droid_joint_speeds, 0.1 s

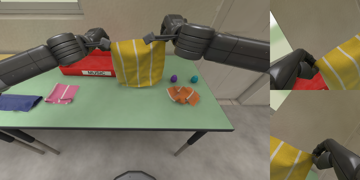R joints 111 41 -89 114 26 -74 83, 612 -118 326, 68 2 -73, 73 -1 68, 0, tips 15 45 121, 21 56 124, 4 56 124, -13 53 122, -28 55 110. L joints 96 46 -76 113 30 -60 78, 616 120 279, 57 -26 -78, -81 0 -59, 0, tips 15 -42 123, 20 -54 125, 4 -51 125, -13 -48 122, -28 -50 109. Torso joints 208. Base. Head 0 40. Camera 141 0 513, 68 0 -74, 0 -100 0

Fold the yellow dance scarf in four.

[-0.02, 0.01, 0.03, -0.11, 0.14, 0.12, -0.05, 1.00, 0.000, 0.000, 0.000, 0.000, 0.000, 0.000, 0.000, 0.000, 0.000, 0.000, 0.000, 0.000, 0.000, 0.000, 0.000, 0.31, -0.10, -0.17, -0.07, -0.07, -0.17, 0.01, 1.00, 0.000, 0.000, 0.000, 0.000, 0.000, 0.000, 0.000, 0.000, 0.000, 0.000, 0.000, 0.000, 0.000, 0.000, 0.000, -0.001, 0.000, 0.000, 0.00, 0.00, 0.00]
